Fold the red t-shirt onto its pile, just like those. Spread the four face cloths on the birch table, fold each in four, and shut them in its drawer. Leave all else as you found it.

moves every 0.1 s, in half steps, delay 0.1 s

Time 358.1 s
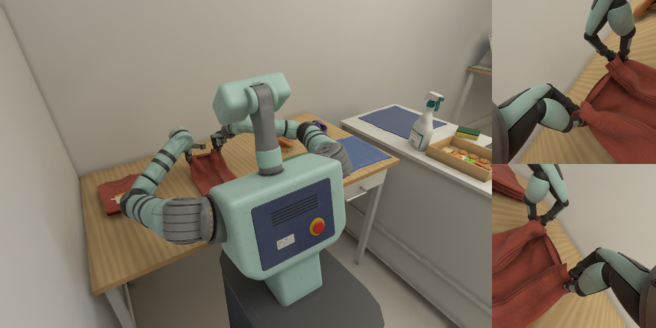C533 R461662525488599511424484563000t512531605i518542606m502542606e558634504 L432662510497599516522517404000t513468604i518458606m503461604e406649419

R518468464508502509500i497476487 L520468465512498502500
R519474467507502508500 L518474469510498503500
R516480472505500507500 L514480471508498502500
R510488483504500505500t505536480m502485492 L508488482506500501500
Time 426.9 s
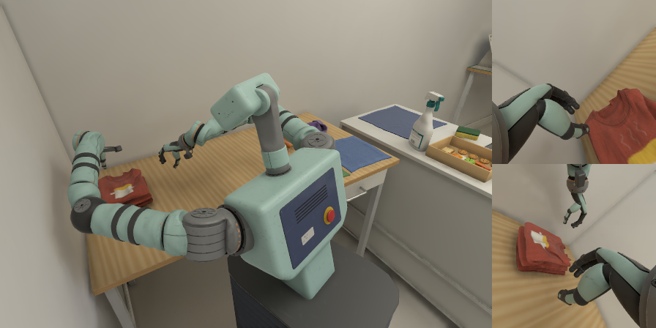C533 R421650480471595508408470527036t512515604i518564605m503564606e519610509 L359643473489598519548522415030t513482605i518439605m503439605e400621377

hold
hold
hold
B499495498
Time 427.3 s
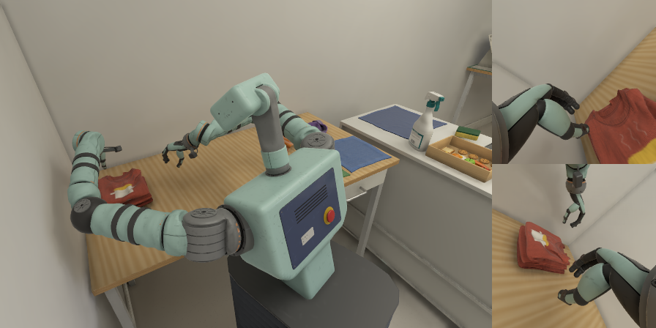C533 R423650480470595508408469526036t512515604i518564605m503564606e521610510 L359643473489598519548522415030t513482605i518439605m503439605e400621377

B498486493
R508496503 B496476489
L513492507498500501500 B493466484
B491457480
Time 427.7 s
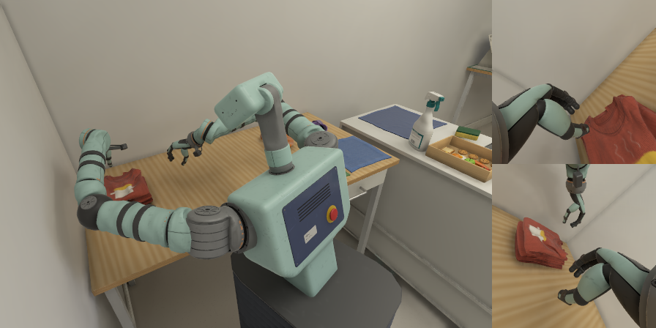C533 R429650485471595509409470528036t512515604i518564605m503564606e529610514 L365643479490598519546522414030t513482605i518439605m503439605e405621383

B490450476
L503496498 B489445473
B488440471
B488437469
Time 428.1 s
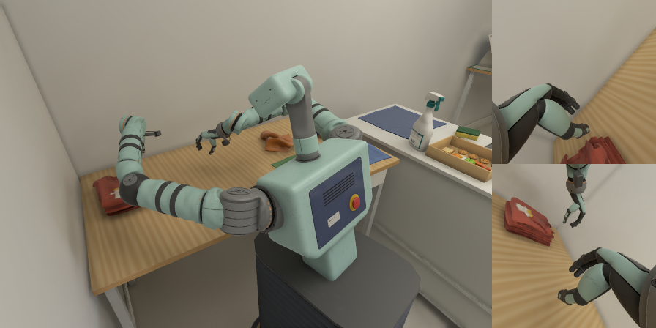C533 R456650506471595511411469534036t512515604i518564605m503564606e557610527 L392643504491598519540521411030t513482605i518439605m503439605e424620405

B487435469
B487437469
B488439470
B489443472
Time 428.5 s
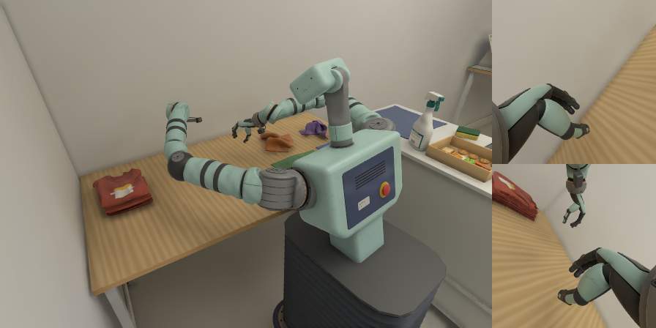C533 R492650529472595513415469543036t512515604i518564605m503564606e594610540 L429643534493598520531521407030t513482605i518439605m503439605e451621432

B490449476
B491456479
B493464482
B495473487
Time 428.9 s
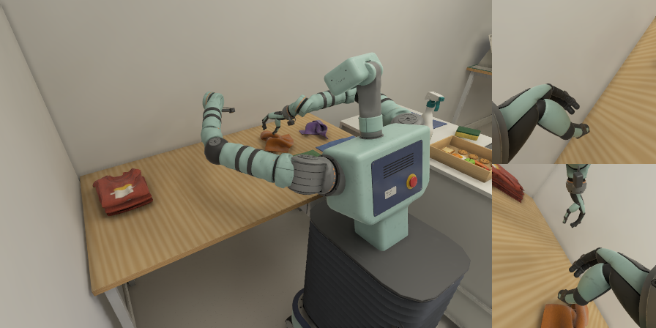C533 R524650545473595515419469549036t512515604i518564605m503564606e626610548 L461643555494598520524521405030t513482605i518439605m503439605e475621452

B497483492
hold
hold
hold
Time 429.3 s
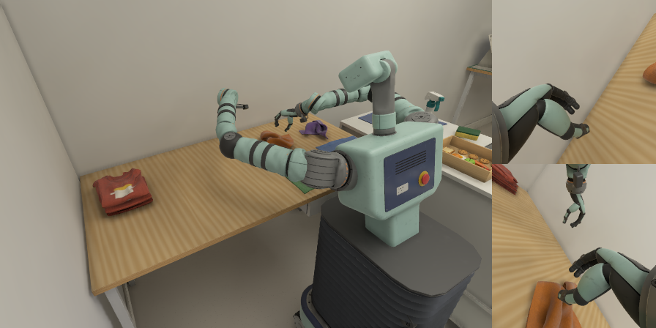C533 R536650551473595516420469551036t512515604i518564605m503564606e637610550 L473643562495598520521521405030t513482605i518439605m503439605e484621458

hold
hold
hold
hold
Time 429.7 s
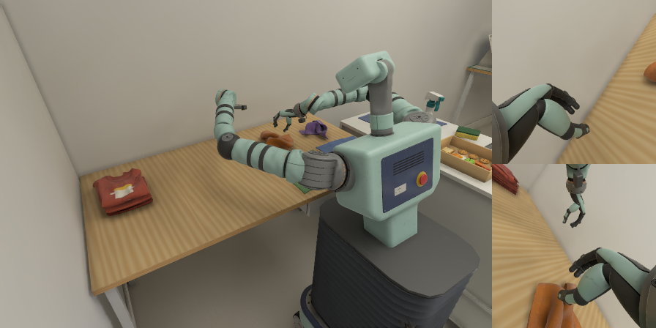C533 R534650550474595516420469551036t512515604i518564605m503564606e637610550 L471643561495598521521521405030t513482605i518439605m503439605e483621458

hold
E498501
E482506
E454516
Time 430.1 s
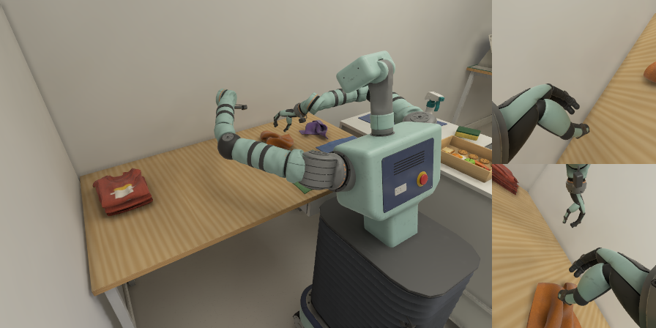C533 R534650550474595516420469551036t512515604i518564605m503564606e637610550 L471643562495598521521521405030t513482605i518439605m503439605e483621458

E428525
E418529
E431524
hold
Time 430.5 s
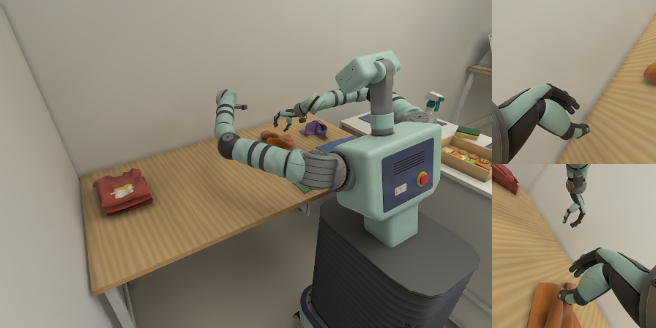C533 R534650550474595516420469551036t512515604i518564605m503564606e637610550 L472643562495598521521521405030t513482605i518439605m503439605e483621458

hold
hold
hold
hold
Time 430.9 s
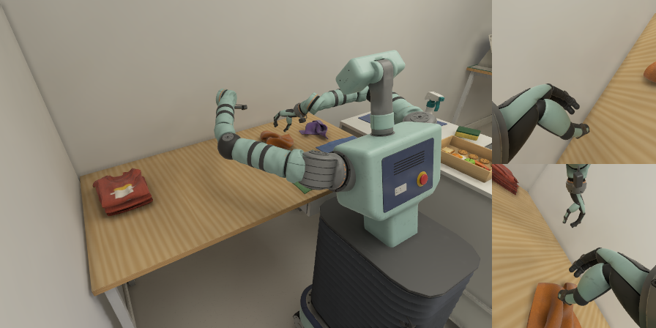C533 R534650550474595516420469551036t512515604i518564605m503564606e637610550 L472643562495598521521521405030t513482605i518439605m503439605e483621458

hold
hold
R515498511498500499500t500501500i500499500m501499500 L516500494500502500500t500502500i500498500m500498500
R529498524499500497500 L530506492498504499500
R538500533498500495500m500499500 L539508492498504499500
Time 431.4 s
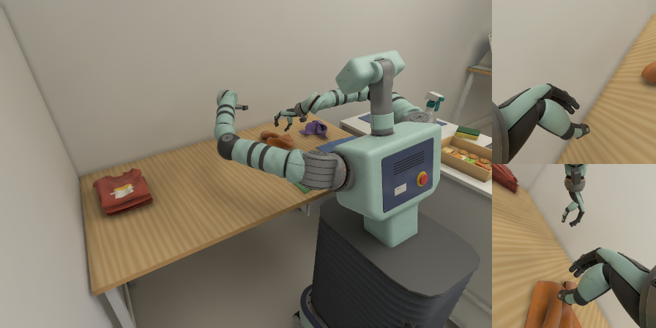C533 R536650552475595516420470551035t512515604i518563605m503563606e639610551 L474644561496598521520521404032t513483605i518439605m503438605e483621457

R543500540496500494500 L544508490497504501500
R550502545496500494500 L549512489496506500500
R553502548496500494500 L553514489496506498500
R553502548496500494500 L554514487496506498500
